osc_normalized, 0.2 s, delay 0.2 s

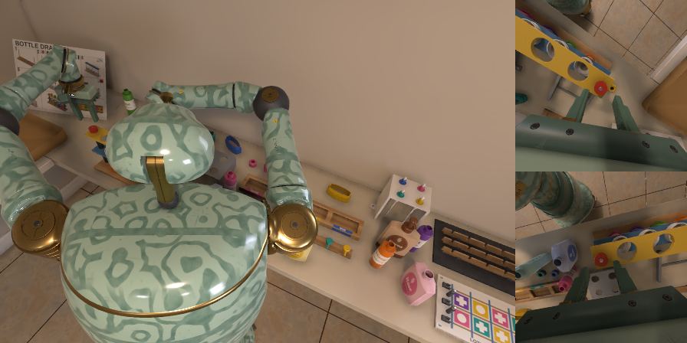R 414 68 234, 0 0 -100, 47 88 0, 43. L 585 386 236, 0 0 -100, 14 99 0, 44. Base. Camera -258 -113 902, 67 -9 -74, -5 -100 8

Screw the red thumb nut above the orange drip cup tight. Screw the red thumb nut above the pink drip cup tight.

[-0.003, -0.002, -0.110, 0.000, 0.000, 0.000, 0.21, 0.006, -0.001, -0.110, 0.000, 0.000, 0.000, 0.21, 0.000, 0.000, 0.000]
